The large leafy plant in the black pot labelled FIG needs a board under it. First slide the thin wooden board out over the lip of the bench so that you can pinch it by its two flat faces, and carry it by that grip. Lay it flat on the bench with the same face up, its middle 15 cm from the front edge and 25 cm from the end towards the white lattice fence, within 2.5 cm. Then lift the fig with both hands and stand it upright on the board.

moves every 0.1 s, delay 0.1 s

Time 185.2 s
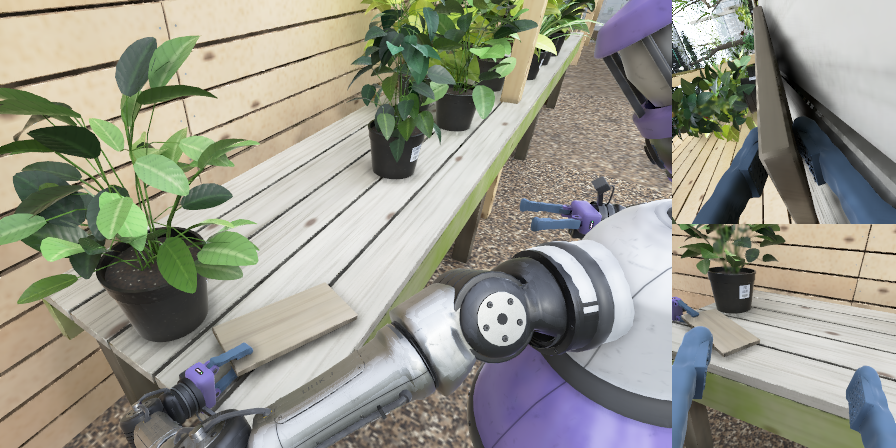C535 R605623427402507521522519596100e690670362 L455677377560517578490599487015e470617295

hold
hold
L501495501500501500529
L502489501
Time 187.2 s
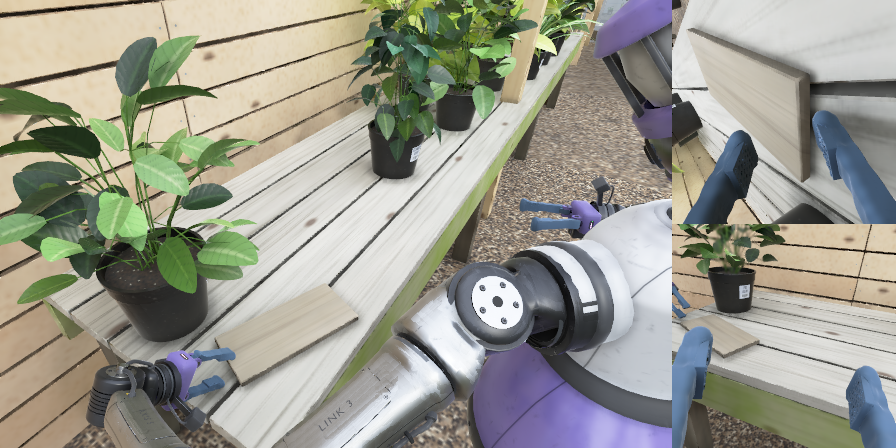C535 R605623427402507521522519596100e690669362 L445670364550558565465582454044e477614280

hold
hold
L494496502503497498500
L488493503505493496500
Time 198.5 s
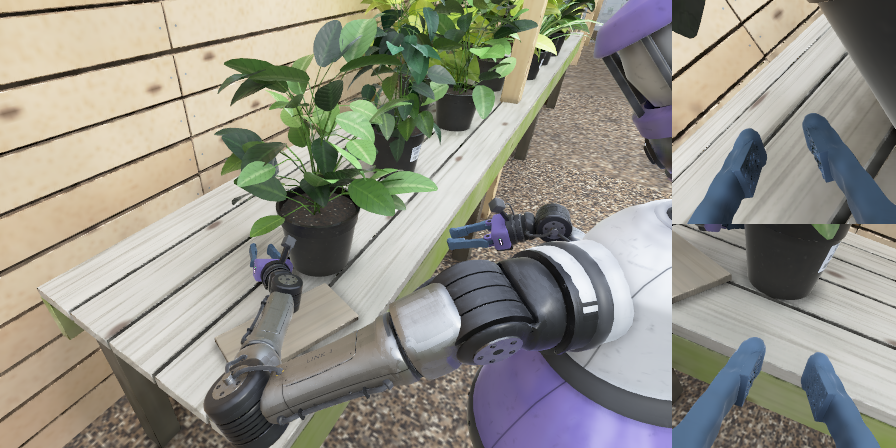C535 R566650441417546532533492594030e673664391 L452664450467514593589536527030e470632322

R482510523513494492500 L500494504501512510500
R488506518511495494500 L500495503501509508500
R492504514508496496500 L503493506502507507500
R493503512507496497500 L506490508503507506500e540549505
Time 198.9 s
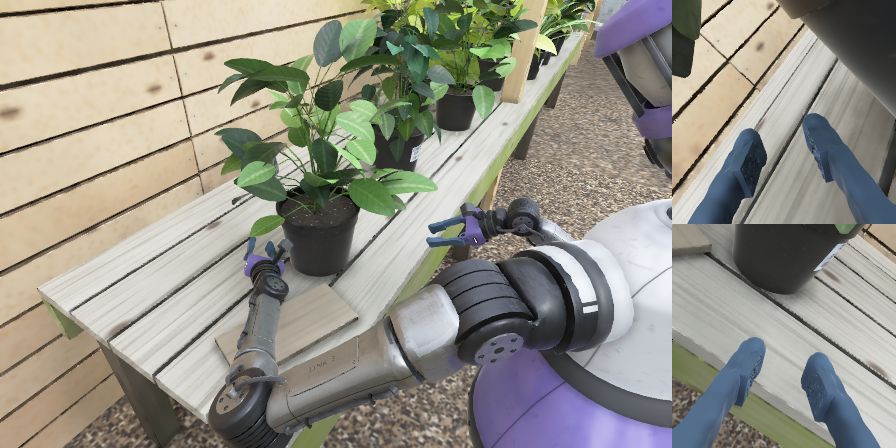C535 R559653450420549534523474594030e669660399 L452661452479509597587547514030e475639321

R492504512508496497500 L498498501501505506500e558561510
R489504516511494497500 L493505495499506509500
R486504520514493497500 L498500499501510511500
R486504521515492497500 L501493504504511512500
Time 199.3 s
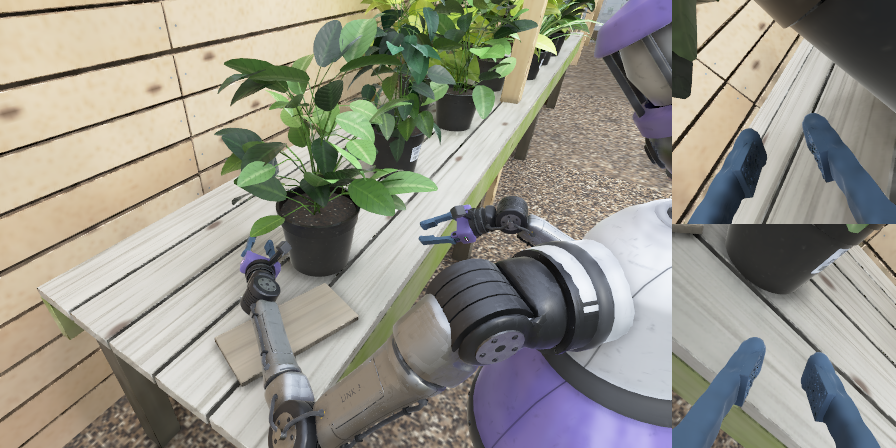C535 R554655457419547535514457589030e667655404 L451660452490506599581558505030e494658326

R486502520516492497500 L503493504504511512500
R486501519517492498500 L503494503504512513500
R486501517517492499500 L503495503505512513500
R487501516516493500500 L503495504505511512500
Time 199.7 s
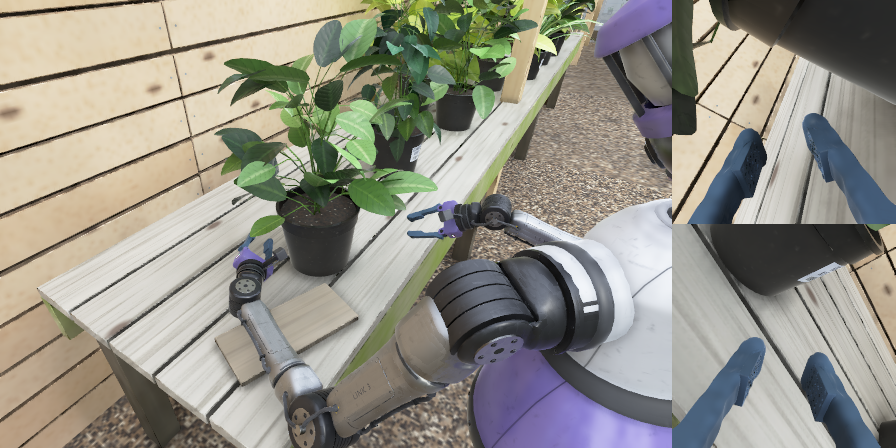C535 R549656464416542536503438579030e665649411 L453658454505500600571571496030e496659335

R487499515516493501500 L503495503505510512500
R486499513517494502500 L504495502505511512500
R486499512517494503500 L504496502506511512500
R486499510516494503500 L503496502506510512500
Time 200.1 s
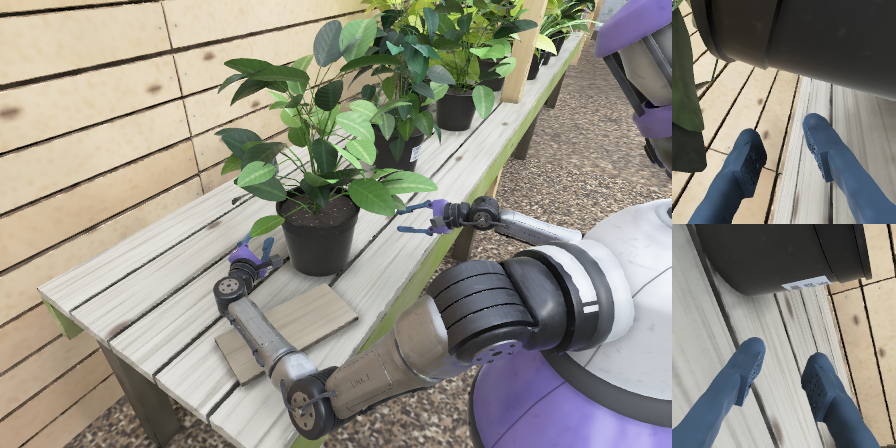C535 R543656471412531536497420560030e663644416 L454656455523494597556583493030e494656342

R486497509516495504500 L504497502506510512500
R485497507517495505500 L504496501507511512500
R484497506517496506500 L504497501507511512500
R485497506516497507500 L504497501507510512500
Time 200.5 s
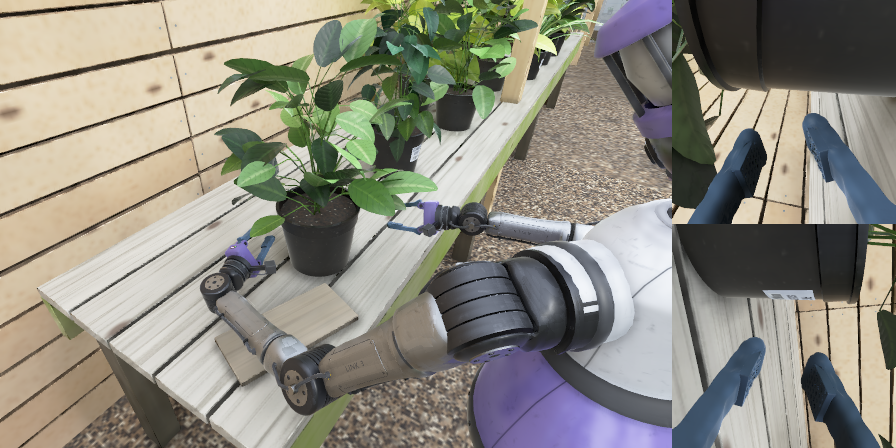C535 R536655475408516535499407538030e658633423 L456654455539489591538592495030e490651350

R485496504516497507500 L504497501507510512500
R485496503516497508500 L504497500507510511500
R484496501515497508500 L504497500506509510500
R487497500511498507500 L503498500505507508500
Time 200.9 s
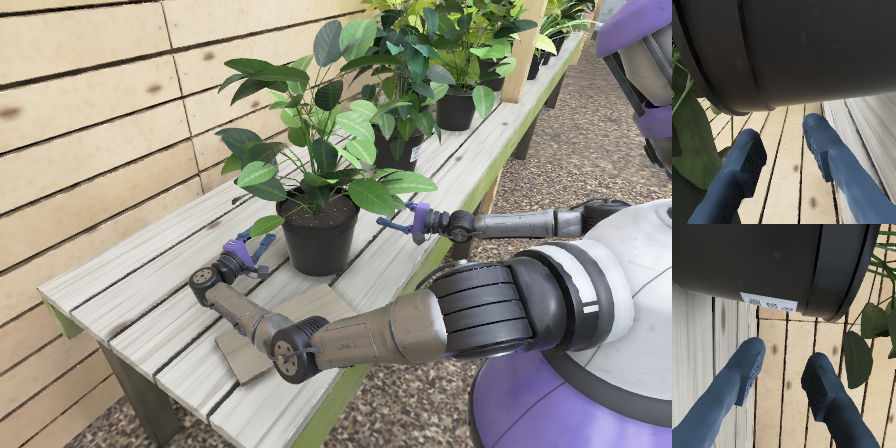C535 R528653476405494532510401511030e647627424 L458653456556487582519598502030e486642359

R491497499507499505500 L502499500504506506500
R496499499504500502500
R499500500
hold
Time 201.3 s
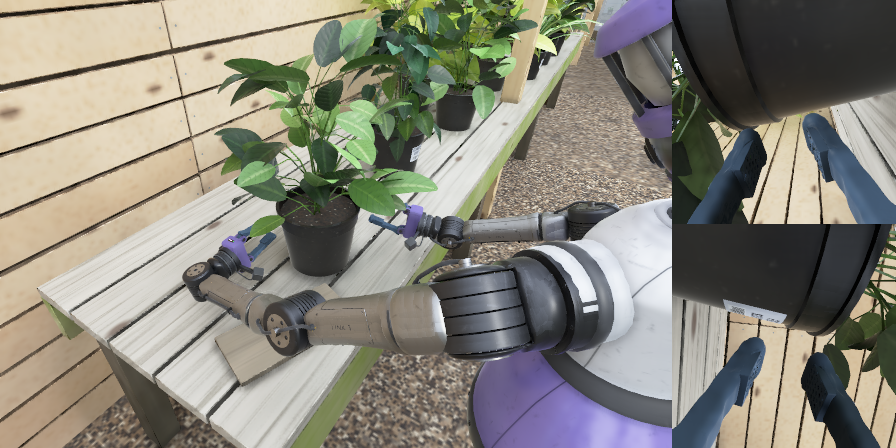C535 R526652476406488530514401504030e642628422 L459652456561488578514599505030e484637363

hold
R492500499 L502500502
R484500497 L505500504
R480500496 L506500504
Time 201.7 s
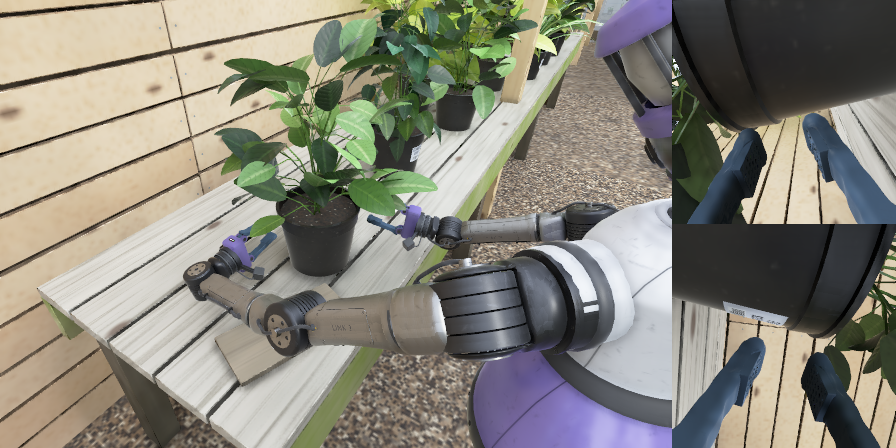C535 R523652476406488530514401504030e638627421 L460652457561488578514599504030e485638363

R481501497 L507500505
R483500497 L510500505
R486500496 L512500504
R489501496 L511500503
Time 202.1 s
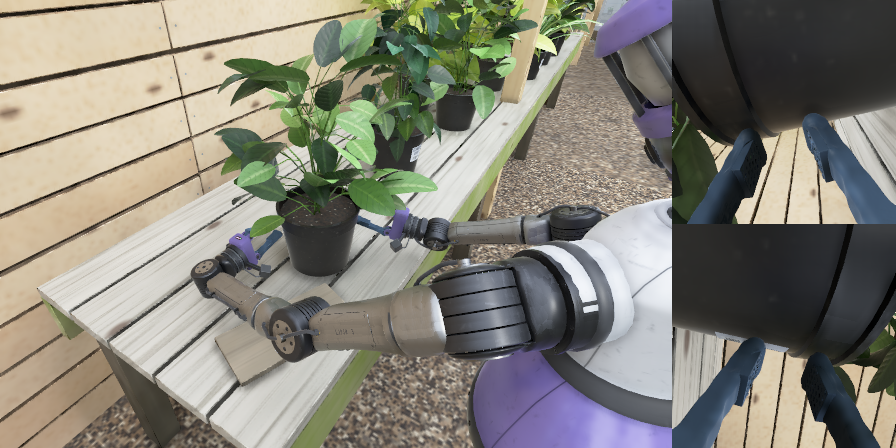C535 R515652474405488530514401504030e627626416 L463652458561488579514599504030e487641362

R491500497 L510500503
L510499504
R492498494 L510499504
hold
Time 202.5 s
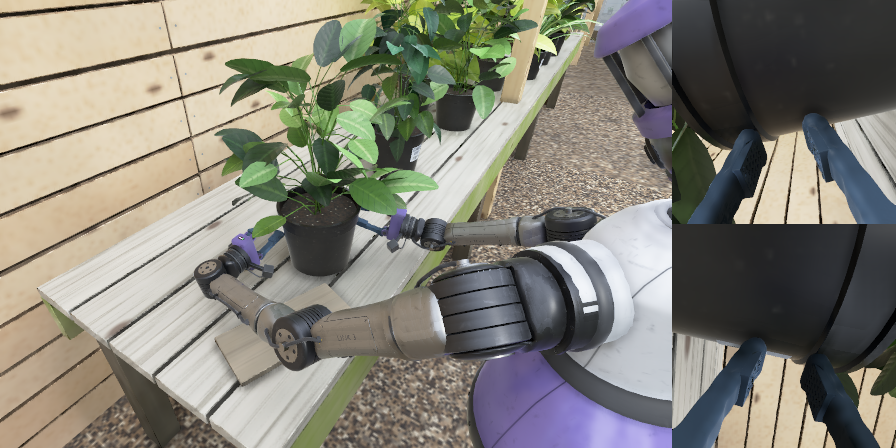C535 R515653475406488531514401504029e625626414 L464652458560488579514599504030e488643360

hold
R491490493 L511492505
R489482492 L512483506
R489472491 L512473506
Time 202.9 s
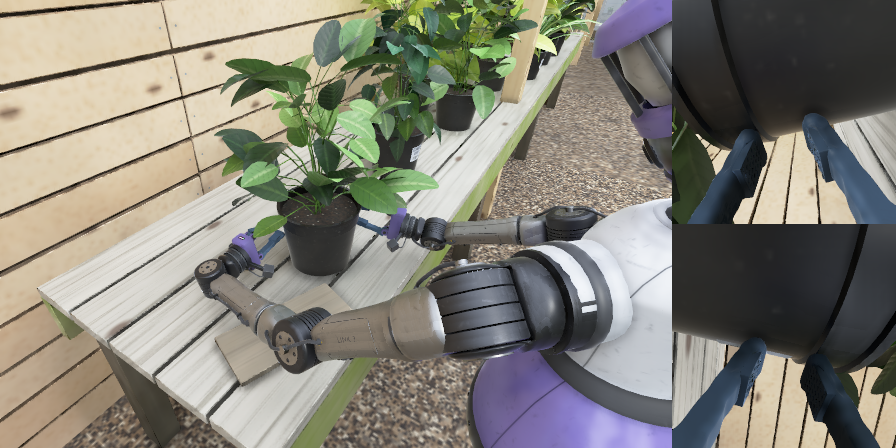C535 R515652476406490533513401505029e628625416 L464652459560489579514599503030e488644359

R489464487 L512466503
R489463487 L512465503
R488465488 L511468504
R488469489 L511472504
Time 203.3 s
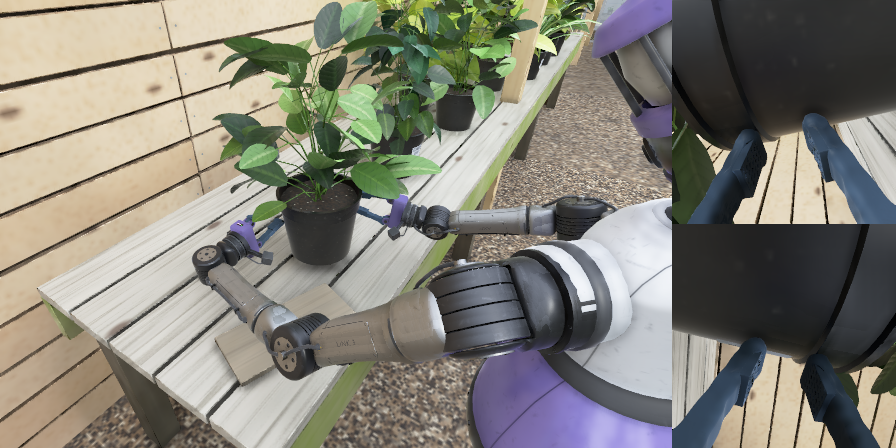C535 R515640476406490533513401505029e634622422 L464640458560490579514599503030e487645357

R488473488 L511476504e499499500
R489480488 L512483504
L512489504
hold
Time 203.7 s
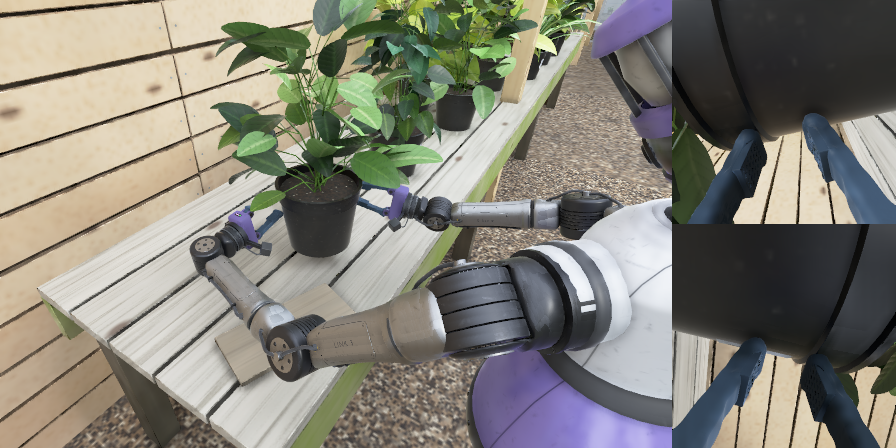C535 R515637476406489532513401505029e636621423 L464637459560490580514599503030e486644356

hold
hold
Re490491499
hold
R488488488e487485501
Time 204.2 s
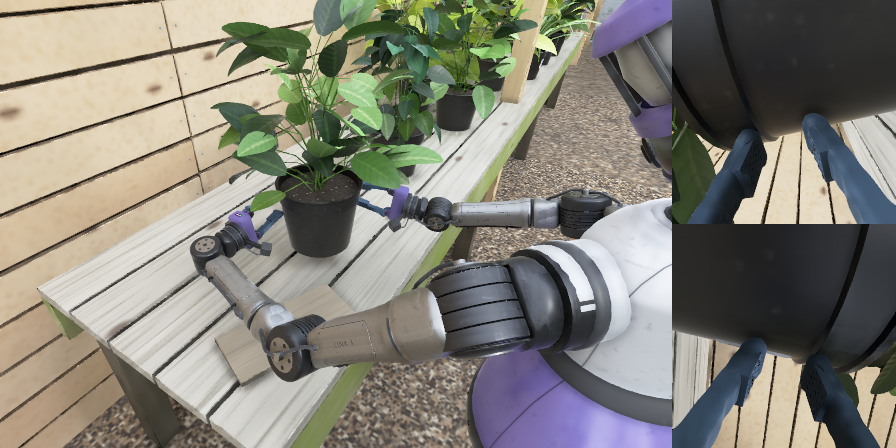C535 R515637476406489532513401505029e636620423 L464637459560490579514599503030e486644356

Re488482501
R487489484 L511491499
R485489475501497501500 L509491490502501500500
R483490465 L507492480
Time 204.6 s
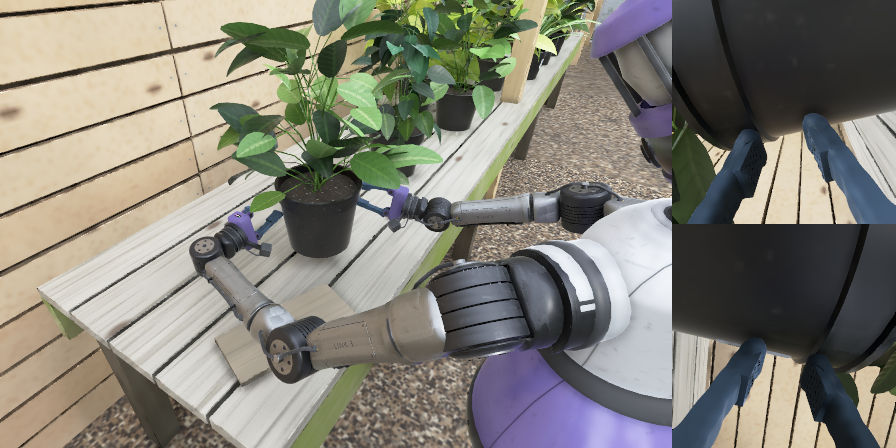C535 R514637474406489532513401505029e636617425 L463637456559490580513599503030e486645353

R481489457501497501500 L505491471502501499500
R480490453500496501500e496512493 L504492467502501499500
R480489452e494513491 L504491466502501500500
R480489452e493517488 L504492466502501500500
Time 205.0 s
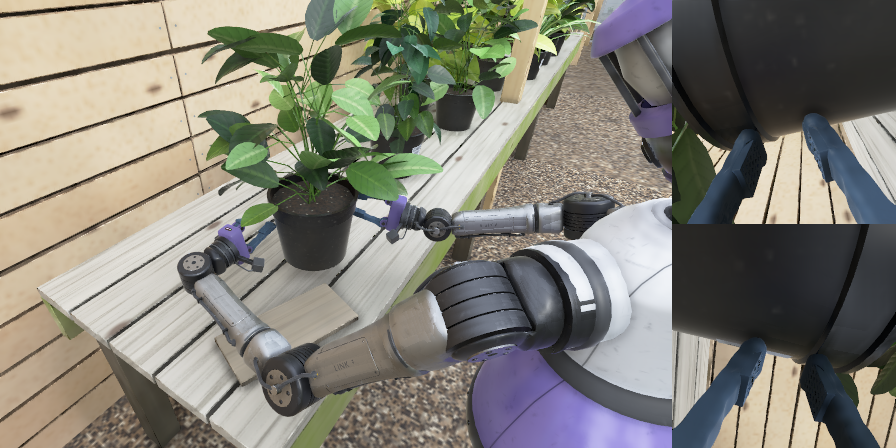C535 R510637458405489530513401505029e639624422 L460636439558490581513599503030e485649340

R480489451501496501500e491519486 L504492465502500499500
R480489451e489512488 L504492465
R480489451501496501500e486504491 L504492466502501500500
R480489451501496501500 L504492466502501500500
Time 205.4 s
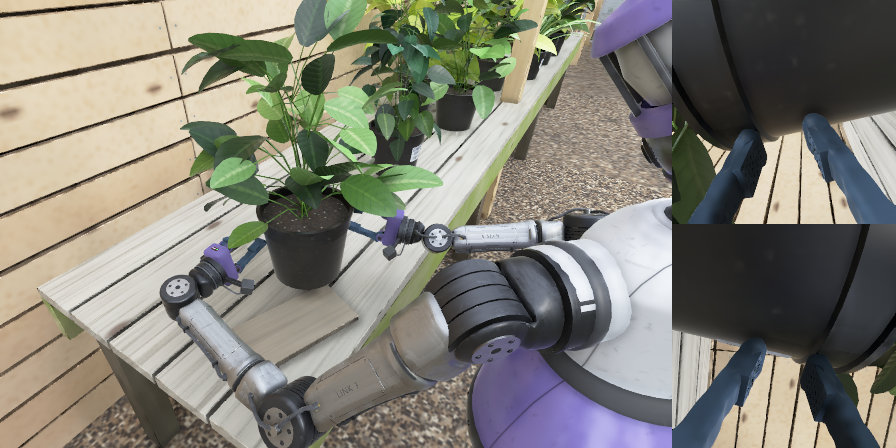C535 R506637442405489528513401505029e638631419 L456636422556490582513599504030e486652326

R480489451 L504492466502501499500
R480489451501496501500 L504492466502501499500
R480490451 L504492467502501500500
R481490451501496501500 L504493468502501500500
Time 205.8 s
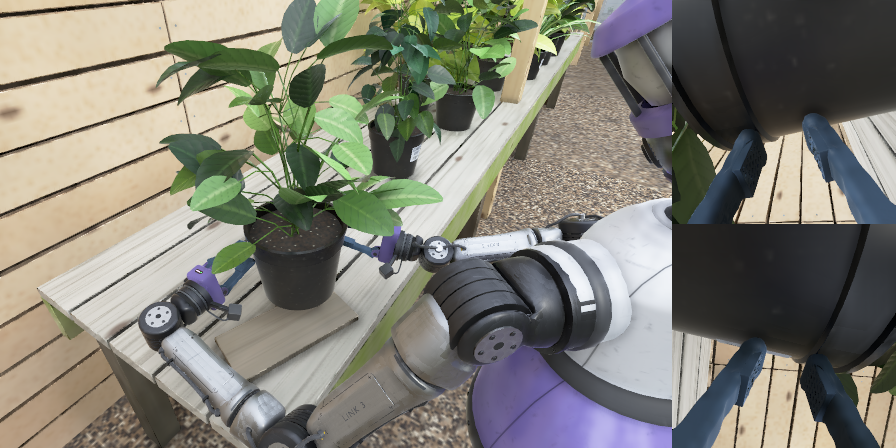C535 R502637426404489527513401505029e635633416 L452636405554490583513599504030e488652315

R481490452500496501500 L504493468502501499500
R482491456500496501500 L505494472
R483493461 L506496478502501500500
R485498468 L508501486
